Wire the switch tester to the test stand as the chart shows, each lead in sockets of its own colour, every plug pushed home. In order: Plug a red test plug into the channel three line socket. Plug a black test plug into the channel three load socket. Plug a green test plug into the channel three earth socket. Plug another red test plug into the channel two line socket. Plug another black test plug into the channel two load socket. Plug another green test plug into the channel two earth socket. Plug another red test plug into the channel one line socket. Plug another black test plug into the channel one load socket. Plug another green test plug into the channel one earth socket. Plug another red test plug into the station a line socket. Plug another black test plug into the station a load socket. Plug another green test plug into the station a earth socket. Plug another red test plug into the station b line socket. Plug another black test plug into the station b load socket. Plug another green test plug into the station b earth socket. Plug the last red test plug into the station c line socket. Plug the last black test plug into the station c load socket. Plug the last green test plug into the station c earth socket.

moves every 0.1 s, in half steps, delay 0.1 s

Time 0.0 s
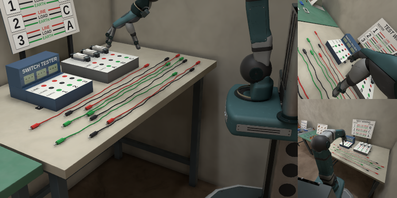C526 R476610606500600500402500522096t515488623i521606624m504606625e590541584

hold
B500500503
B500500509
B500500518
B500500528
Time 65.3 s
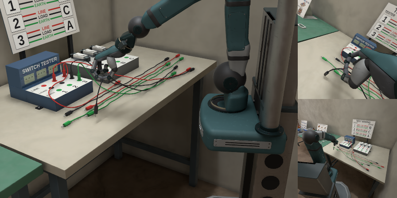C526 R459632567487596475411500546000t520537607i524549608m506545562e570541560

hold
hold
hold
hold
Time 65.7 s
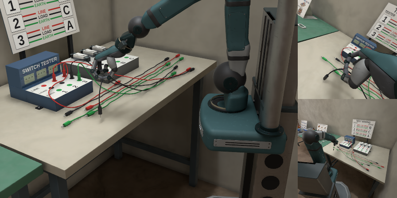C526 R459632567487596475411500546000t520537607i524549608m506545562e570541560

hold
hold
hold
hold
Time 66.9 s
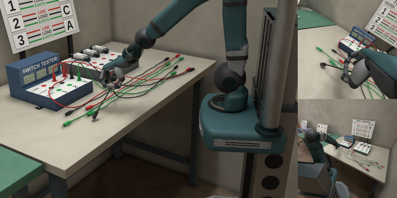C526 R466646576488597480413500549000t520537607i524549608m506545562e566541561

R523546534507500496500t499509495i497493495
R523548534507500496500t499511494i497492494
R521546533507500496500t499512493i498491493
R521546533507500495500t501513492i501489491
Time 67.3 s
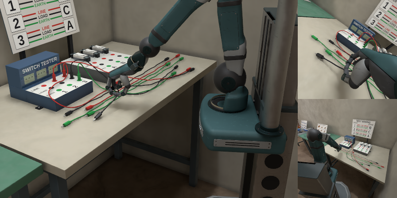C526 R471656583491598485413500549000t518538607i521550608m506545562e561542563

R521546533506500497500t501514491i501487490
R520546531506502497500
R517542525506500497500i503487491
R509526517
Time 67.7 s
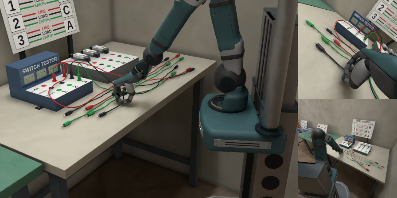C526 R475666589494599489413500549000t518538607i520550608m506545562e553543567

Rt501513493i502489492
Rt501511494i502490493
Rt502512493i503489492
Rt502514492i503488491
R500500500i503487491
hold
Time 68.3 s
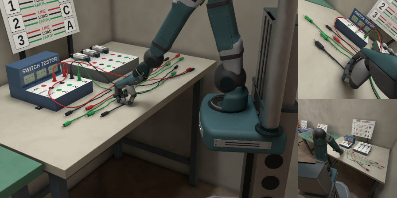C526 R475667590494599490413500549000t517537607i519550608m506545562e553543567

hold
hold
R500500500
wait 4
R500502500t501511493i502491492m500500501
R502504502t501501498i500504497m500498504
Rt500490500i498517500m500497507
Rt499486501i497520500m500498509
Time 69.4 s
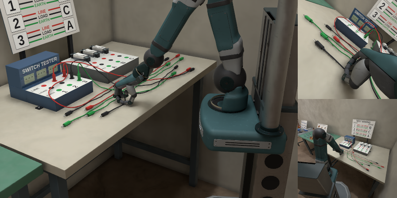C526 R475667590494599490413500549000t518537605i519555606m506543566e553543567

Ri497517501m500500504
Rt499488502i499508500m500502505
Rt500492500i500502500m500501503
Rt500493500
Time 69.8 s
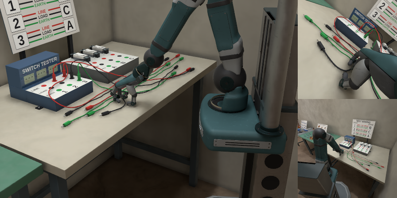C526 R475667590494599490413500549020t517523607i517571607m506543573e553543567

hold
hold
Rt500501500
Rt499503500i500496499m500500499
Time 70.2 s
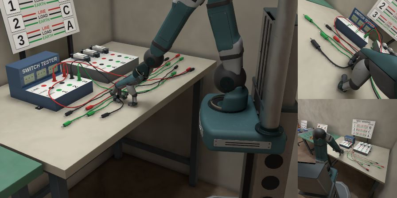C526 R475667590494599490413500549023t517520606i517571607m506543574e553543567

R500502500t500508498i501492497m500500497
Rt501511497i502489496
R500496500t500501500i499503501m500500501
R500488500t500497502
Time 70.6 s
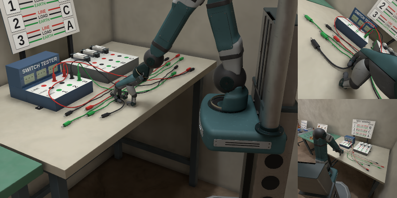C526 R475667590494599490413500549010t517528604i518563605m506543571e553543567

R493474487496500503500
R481458465493500504500
R468460443487502505500i500501500m500500501
R459476425483502505500
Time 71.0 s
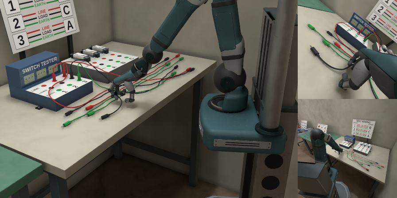C526 R472660583491598484413500550018t517523607i517570607m506543574e558542564

R458498419481502506500
R461514424482502503500
R473516444488500502500
R488508472494500503500
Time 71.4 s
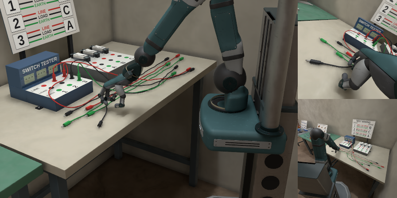C526 R464661569489596473414504550019t517523607i517571607m506543574e552543563

hold
R499500496
hold
R495494485502492498500
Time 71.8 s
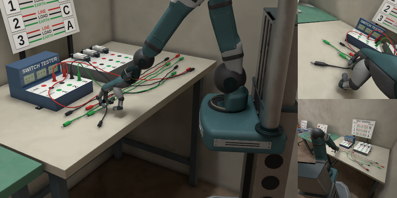C526 R463661567488595472414503550019t517523607i517571607m506543574e552543563

R493482463507480496500
R490482447512472498500
R488490441512468498500
R486504442511468496500
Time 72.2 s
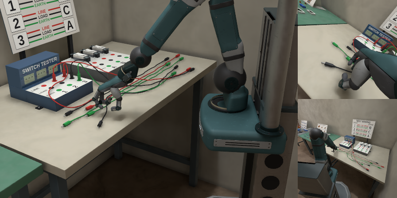C526 R461658558495597478406502533019t517523607i517571607m506543574e553543561

R488516441509470496500
R493514456506480499500
R498506480
R501500494500498500500
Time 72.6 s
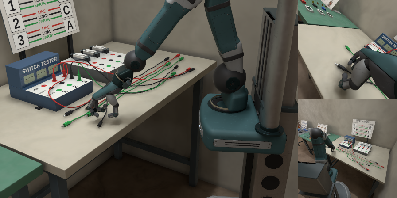C526 R460661550499599483402503519019t517523607i517571607m506543574e549544559

R499500496
Rt500501500i500499500
R493510497500498502500t500505500i500495501
R480524494
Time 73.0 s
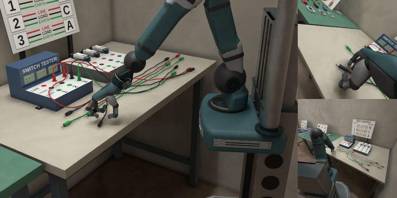C526 R459661549499599483402502518017t517524607i517569608m506543574e548544559

R480534494500498502500i500495500
R491532498i501494500
R500520500t500501500i501494500
R500510500500500500500t500497500i501495500
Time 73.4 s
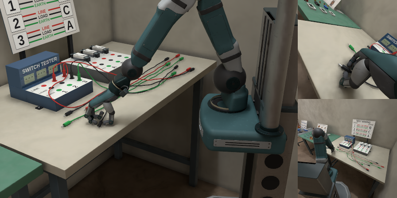C526 R456667548498599483401501517009t517528606i518562608m506543574e541546559

Ri501495500
Ri500495500
hold
Ri500496501
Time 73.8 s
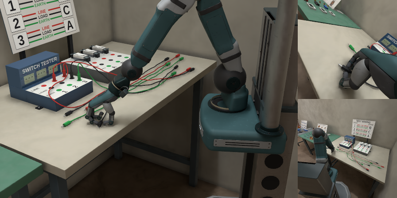C526 R456667548498599483401501517008t517527606i519556607m506543574e540546559

Ri500496501
Ri500496501
Rt500500501i500501500
Rt501505499i501497498m500500498
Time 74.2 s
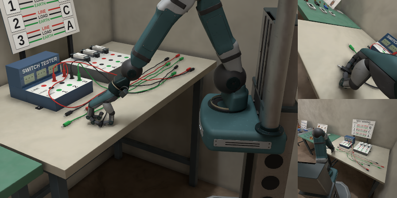C526 R456667548498599483401501517007t517527606i519553607m506543574e541546559

Rt501510497i502493495m500500497
R499484504502498502500t502515495i503488492
R494450511505496503500t501513494i502486491m500500497
R484426523509492506500t501513493i502484491m500500497
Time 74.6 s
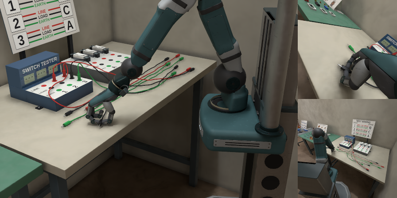C526 R456663550498599485401500515001t518532606i519554607m507543571e545545559

R473420538517486513500t500508495i502488494m500500497
R466430545523484514500t500504497i502490496m500500497
R463444550525482515500t500505496i502489494m500500497
R463456552527482515500t500507495i502487493m500500497
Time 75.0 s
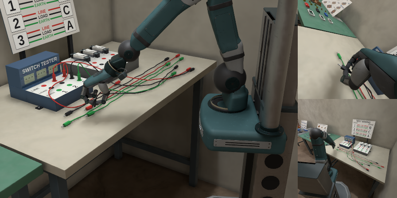C526 R449647559489599500401489503001t518533607i519554608m507543567e552543561

R463466552527482515500t500509493i503486491m500500497
R464472554529484515500t500511492i503484490m500500497
R465478552529484513500t501513492i504483489m500501498
R465482552529484513500t501514490i504482487m500501498
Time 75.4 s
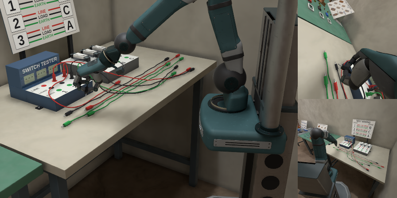C526 R440641571477596519403480486001t518533607i519554608m507544564e551543562

R465484550531486512500m500501499
R465486550531486512500i504482488m500501499
R467488549531486512500
R467492551533488512500
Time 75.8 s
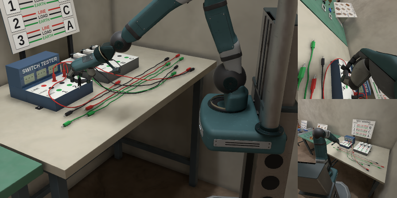C526 R432637582466586538407477471001t518533607i519554608m507545563e546545564

R465494550533488510500
R467496549533488510500
R467496547534490510500
R467500547534490508500
